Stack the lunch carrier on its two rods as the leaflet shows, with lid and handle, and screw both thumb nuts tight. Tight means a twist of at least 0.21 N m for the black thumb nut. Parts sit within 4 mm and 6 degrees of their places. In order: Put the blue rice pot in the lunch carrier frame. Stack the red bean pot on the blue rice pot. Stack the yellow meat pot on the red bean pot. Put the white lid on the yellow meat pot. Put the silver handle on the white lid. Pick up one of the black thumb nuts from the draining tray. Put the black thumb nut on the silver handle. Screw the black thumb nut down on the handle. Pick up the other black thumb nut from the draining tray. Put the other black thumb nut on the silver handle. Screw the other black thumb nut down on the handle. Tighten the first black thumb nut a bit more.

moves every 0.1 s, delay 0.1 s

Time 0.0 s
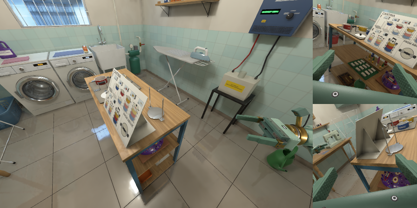C540 R584582315405507531531515594110e615600231 L375595265515508599599501485110e425592168 E500540

hold
E491502
E469506
E437512
E404519
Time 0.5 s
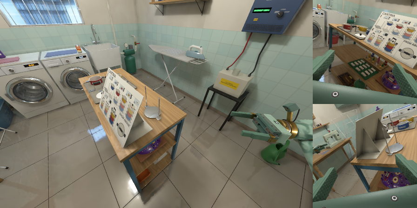C541 R574582323402507520521515597110e614599244 L372594251504508600600501496110e432592161 E493541

E377524
E361528
E358528
E369526
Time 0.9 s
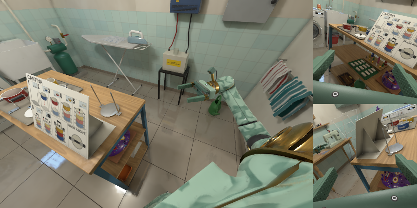C547 R522580348404507473474515595110e594597296 L377592191458508590591501542110e472590138 E466546

E392521
E425515
hold
hold
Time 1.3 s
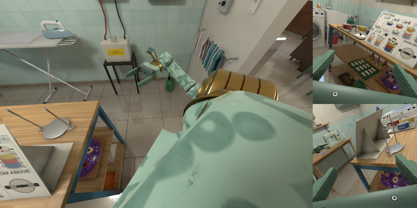C552 R467578346426507433434515574110e555595332 L407590140422508562562501579110e516588136 E439552

hold
hold
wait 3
E506499
E528496
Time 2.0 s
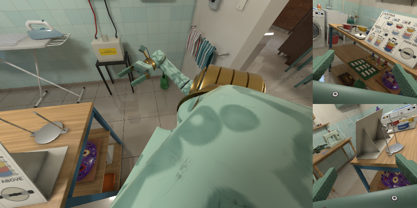C552 R465578345428507431433515572110e553595333 L409590139420508560560501580110e518588136 E438552

E560492
E593488
E616485
E625484
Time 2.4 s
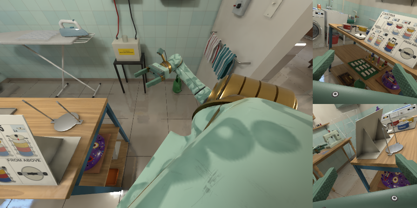C551 R489578350415507447449515584110e572596320 L392591159434508575575501566110e499589134 E450550

E616485
E592488
E556493
hold
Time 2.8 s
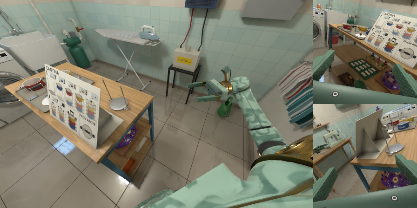C547 R547580340400507494496515599110e606597274 L371592219478508597598501522110e452590146 E479547

hold
hold
hold
hold
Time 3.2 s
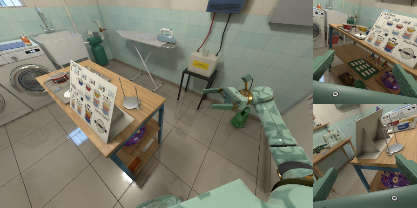C546 R557580335400507504505515599110e610597263 L370592231488508599599501512110e445590151 E484546

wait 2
B500498501
B501496504
R501500500 B501493507
B501489509
B502486512
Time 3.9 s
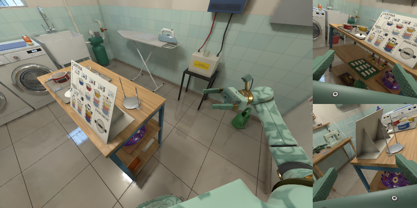C546 R558580335400507504505515599110e611597264 L370593231488508599599501512110e446590151 E484546

B503483515
B503479517
B504476520
B505474523
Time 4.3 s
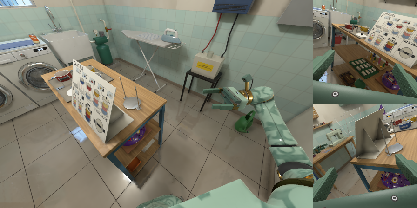C546 R558580335400507504505515599110e610597263 L370593231488508599599501512110e445590151 E484546

B505471525
B505468528
B506465530
B506462532
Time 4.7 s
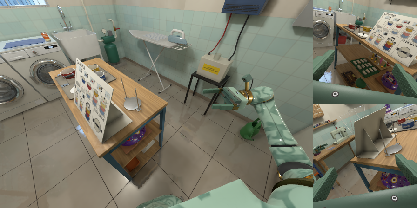C546 R557580335400507504505515599110e611597266 L370592231488508599599501512110e447590151 E484546

B507460535
B508457537
B508455539
B508453541
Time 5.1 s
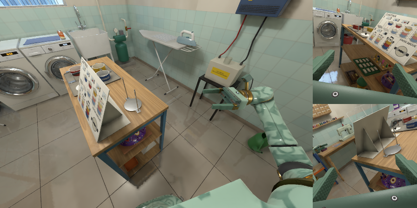C546 R558580335400507504505515599110e612597266 L370593231488508599599501512110e448590151 E484546

B509450542
B509448544
B510447546
B510445548
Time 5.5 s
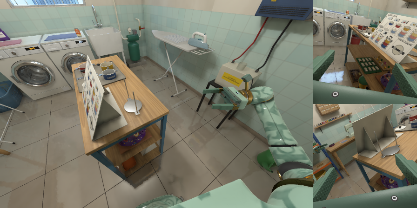C546 R557580335400507504505515599110e610597263 L370592231488508599599501512110e445590151 E484546

B510443549
B511442550
B511440551
B512439553
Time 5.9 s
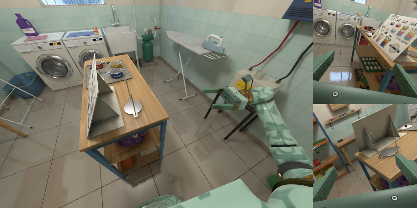C546 R557580335400507504505515599110e610597264 L370592231488508599599501512110e444590151 E484546

B512438554
B512437554
B512436554
B512436555
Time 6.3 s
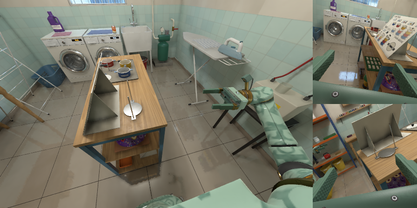C546 R557580335400507504505515599110e612597267 L370592231488508599599501512110e449590152 E484546

B512436556
B513435556
B513434556
B512435556
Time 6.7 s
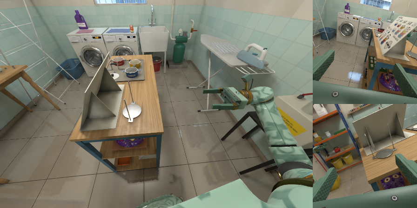C546 R557580335400507504505515599110e612597267 L370592231488508599599501512110e449590152 E484546

B512436556
B513436556
B513436556
B512436555
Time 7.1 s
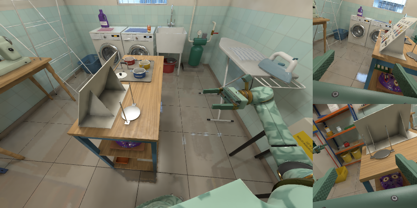C546 R557580335400507504505515599110e612597267 L370592231488508599599501512110e449590151 E484546

B512437554
B512439553
B511440552
B511441551
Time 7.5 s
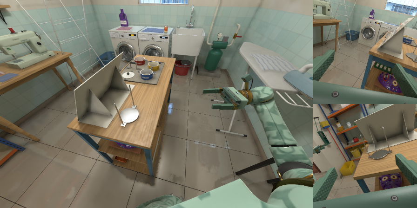C546 R557580335400507504505515599110e610597264 L370592231488508599599501512110e444590151 E484546

B511442550
B510443548
B510445547
B510447545
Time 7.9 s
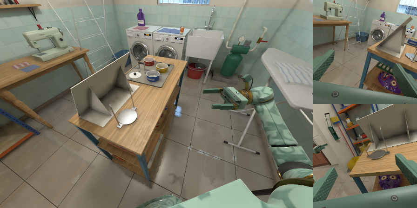C546 R557580335400507504505515599110e611597266 L370592231488508599599501512110e448590151 E484546

B509449544
B509452542
B508454540
B508456538
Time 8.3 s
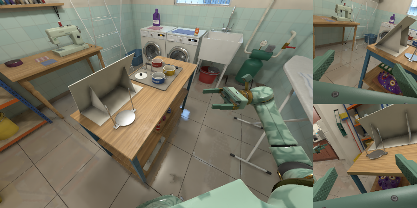C546 R557580335400507504505515599110e611597266 L370592231488508599599501512110e448590151 E484546

B507458536
B506460534
B506463532
B506466529
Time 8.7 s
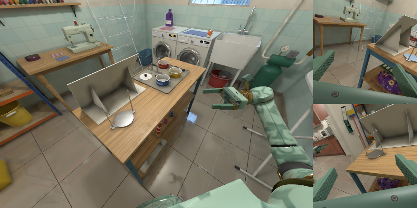C546 R557580335400507504505515599110e610597263 L370592231488508599599501512110e445590151 E484546

B506469526
B505472524
B504475522
B503478519
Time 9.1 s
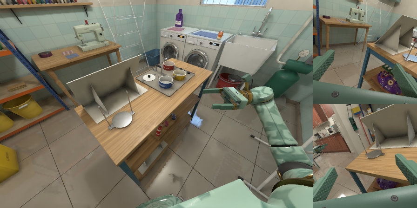C546 R557580335400507504505515599110e610597265 L370592231488508599599501512110e446590151 E484546

B503481517
B503484514
B502487511
B501490508
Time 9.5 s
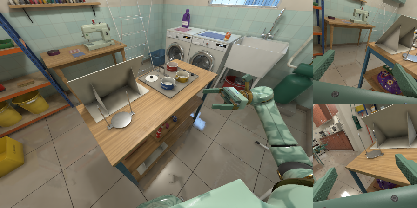C546 R557580335400507504505515599110e610597263 L370592231488508599599501512110e444590151 E484546

B501493506
hold
hold
hold
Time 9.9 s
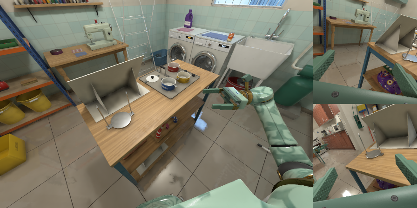C546 R557580335400507504505515599110e610597263 L370592231488508599599501512110e444590151 E484546

hold
hold
hold
hold
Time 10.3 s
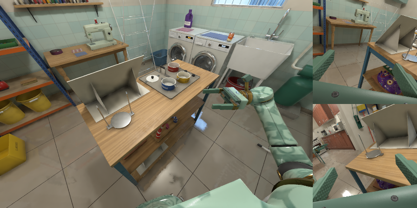C546 R557580335400507504505515599110e610597263 L370592231488508599599501512110e445590151 E484546

B500499501
B503494504
B507485510
B512474517
B516465523
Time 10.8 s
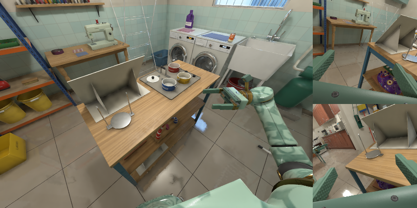C546 R558580335400507504505515599110e611597264 L371593231488508599599501512110e445590152 E484546

B520457528
B523451533
B526445537
B528441539
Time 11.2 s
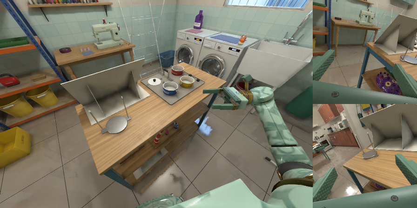C546 R557580335400507504505515599110e612597267 L370592231488508599599501512110e448590153 E484546

B529440540
B529441539
B528443538
B525447535
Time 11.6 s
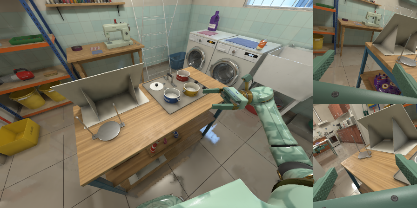C546 R557580335400507504505515599110e610597263 L370592231488508599599501512110e444590151 E484546

B522452531
B519460527
B515469521
B510478514
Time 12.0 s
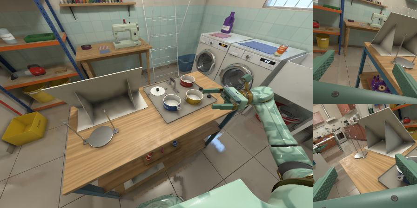C546 R557580335400507504505515599110e610597265 L370592231487508599599502512110e446590151 E484546

B505488507
hold
hold
hold
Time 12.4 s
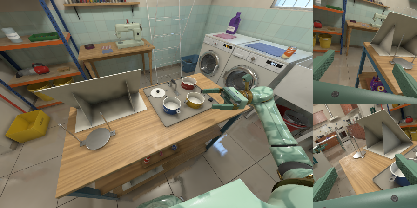C546 R557580335400507504505515599110e610597263 L370592231487508599599502512110e444590151 E484546

hold
hold
hold
hold
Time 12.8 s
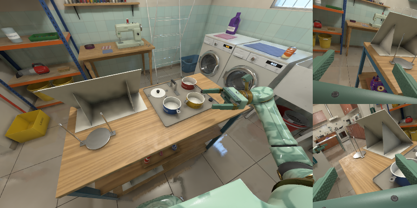C546 R557580335400507504505515599110e610597263 L370592231488508599599501512110e445590151 E484546

R500503500e505498499 L500502500
R500510501e513498497 L500509500e500506500
R500518501e517502497 L500518501e500512501
R500524501499500500500e515507497 L500524501499500500500e501516503
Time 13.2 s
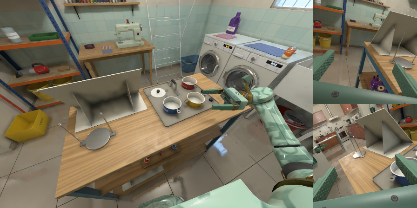C546 R558580334400507504505515599110e615595262 L371593230488508599599501512110e445590151 E484546

R500527500e511510497 L500527500e502518505
R500523499e508512498 L500523499e501517505
R500520499e506513499 L500521500e501517504
R501519500e505513500 L500519500e501516504
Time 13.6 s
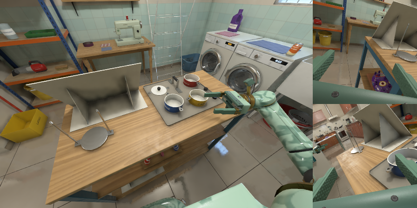C546 R559582331400507504505516599110e619590257 L372594226488509599599501512110e447588148 E484546

R501518500501500500500e505513499 L500518500e501516505
R500512499e505512500 L500513499501500500500e501515504
R500504499e505506500 Le501509502
hold
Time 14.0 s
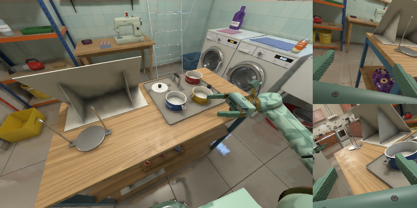C546 R560580326400507504505516599110e623586252 L373592221487508599599501512110e449585145 E484546

hold
hold
R500501500
E503499
